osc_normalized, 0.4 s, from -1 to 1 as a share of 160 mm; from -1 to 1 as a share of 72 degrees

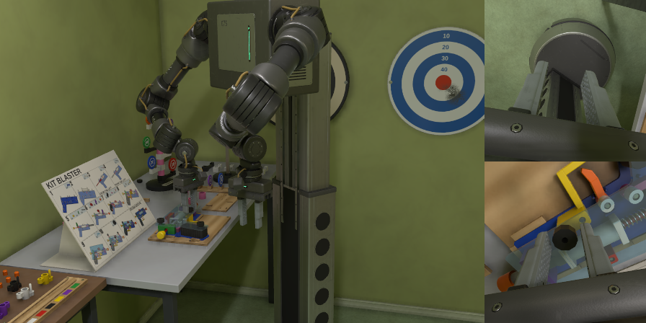R 194 -246 69, 0 0 -100, 92 39 0, 33. L 249 250 181, 0 0 -100, 42 -91 0, 37. Base. Camera 992 1447 716, -50 -83 -25, -85 52 -3

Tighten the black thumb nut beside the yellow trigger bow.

[0.000, -0.001, 0.005, -0.001, -0.001, 0.694, 0.40, 0.000, 0.000, 0.000, 0.000, 0.000, 0.000, 0.32, 0.000, 0.000, 0.000]
